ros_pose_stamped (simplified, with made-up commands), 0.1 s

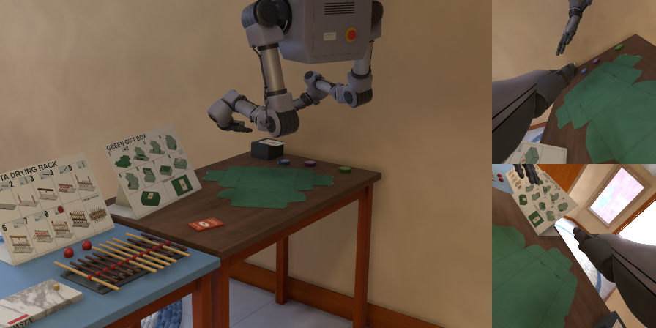R 523 -220 1025, 12 21 -97, 49 84 24, 28, tips 56 104 74, 30 140 101, 5 153 102, -20 145 97, -44 119 89. L 357 124 1025, 15 -18 -97, -62 74 -24, 28, tips 55 -104 74, 30 -141 100, 5 -153 102, -20 -145 98, -44 -120 88. Base. Camera -1842 1443 1707, 82 -50 -28, -53 -85 0
right_pose: {position: {x: 0.5231, y: -0.2204, z: 1.0254}, orientation: {x: 0.257, y: 0.959, z: 0.120, w: 0.030}}
right_gripper: {position: 0.0283}
right_thumb: {thumb_x: 0.0557, thumb_y: 0.1036, thumb_z: 0.0742}
right_index: {index_x: 0.0299, index_y: 0.1404, index_z: 0.1006}
right_middle: {middle_x: 0.0050, middle_y: 0.1534, middle_z: 0.1020}
right_ring: {ring_x: -0.0201, ring_y: 0.1448, ring_z: 0.0974}
right_little: {little_x: -0.0436, little_y: 0.1192, little_z: 0.0891}
left_pose: {position: {x: 0.3574, y: 0.1237, z: 1.0247}, orientation: {x: -0.339, y: 0.933, z: -0.114, w: 0.041}}
left_gripper: {position: 0.0285}
left_thumb: {thumb_x: 0.0554, thumb_y: -0.1038, thumb_z: 0.0742}
left_index: {index_x: 0.0300, index_y: -0.1414, index_z: 0.0996}
left_middle: {middle_x: 0.0050, middle_y: -0.1531, middle_z: 0.1021}
left_ring: {ring_x: -0.0201, ring_y: -0.1449, ring_z: 0.0977}
left_little: {little_x: -0.0438, little_y: -0.1198, little_z: 0.0883}
base: {forward: 0.0000, left: 0.0000, turn_left: 0.000}

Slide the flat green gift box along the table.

right_pose: {position: {x: 0.5231, y: -0.2204, z: 1.0034}, orientation: {x: 0.257, y: 0.959, z: 0.119, w: 0.030}}
right_thumb: {thumb_x: 0.0557, thumb_y: 0.1037, thumb_z: 0.0746}
right_index: {index_x: 0.0301, index_y: 0.1424, index_z: 0.0978}
right_ring: {ring_x: -0.0205, ring_y: 0.1444, ring_z: 0.0970}
right_little: {little_x: -0.0446, little_y: 0.1222, little_z: 0.0851}
left_pose: {position: {x: 0.3574, y: 0.1237, z: 1.0037}, orientation: {x: -0.339, y: 0.933, z: -0.114, w: 0.041}}
left_gripper: {position: 0.0282}
left_thumb: {thumb_x: 0.0556, thumb_y: -0.1037, thumb_z: 0.0746}
left_index: {index_x: 0.0299, index_y: -0.1434, index_z: 0.0967}
left_middle: {middle_x: 0.0050, middle_y: -0.1527, middle_z: 0.1025}
left_ring: {ring_x: -0.0201, ring_y: -0.1442, ring_z: 0.0971}
left_little: {little_x: -0.0446, little_y: -0.1222, little_z: 0.0851}
base: {forward: 0.0001, left: 0.0002, turn_left: 0.000}
